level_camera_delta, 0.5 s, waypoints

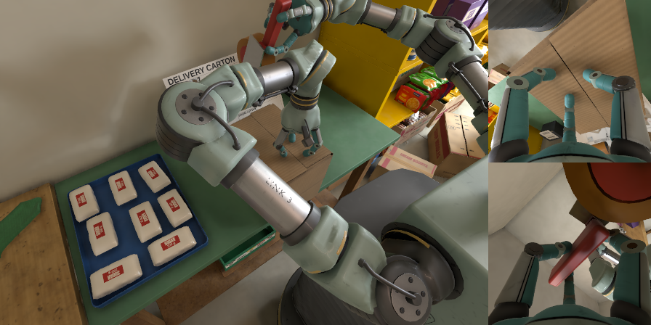R 53 273 629, -83 -1 -55, 50 41 -76, 58, tips 0 -4 140, 41 31 147, -49 27 147. L 124 515 464, 0 100 0, -85 0 -52, 50, tips 0 32 147, 29 -17 147, -29 -17 147. Base. Camera 733, -1 78 63, 100 2 0

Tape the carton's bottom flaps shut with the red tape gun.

R444499500490506496485t500515490i495480498m508488499 L498504499500500500502t500501500i501501501m499498500 B500500500
